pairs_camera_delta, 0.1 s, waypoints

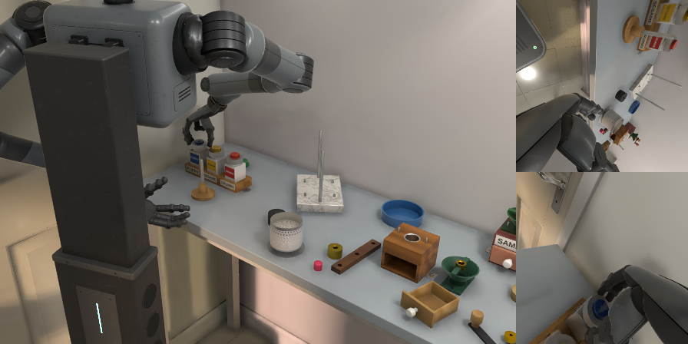R -192 -101 1791, 0 90 44, -92 -17 35, 54, tips 17 11 124, 27 82 125, 6 82 125, -13 40 66. L -214 64 1385, 93 -26 -27, -37 -70 -61, 96, tips 17 13 122, 29 -106 123, 6 -107 125, -18 -107 121. Base. Camera 818, 0 -90 -45

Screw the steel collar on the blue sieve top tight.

R: position x=-3 y=+0 z=+1 rotation rx=-0.2 ry=-37.8 rz=-18.1 grip=+1 thumb thumb_x=+0 thumb_y=+0 thumb_z=+0 index index_x=+0 index_y=+0 index_z=+0 middle middle_x=+0 middle_y=-1 middle_z=+0 ring ring_x=+0 ring_y=+0 ring_z=+0 | L: position x=+0 y=-1 z=+0 rotation rx=+0.2 ry=+0.4 rz=-0.1 | base forward=+0 left=+0 turn_left=+0.0
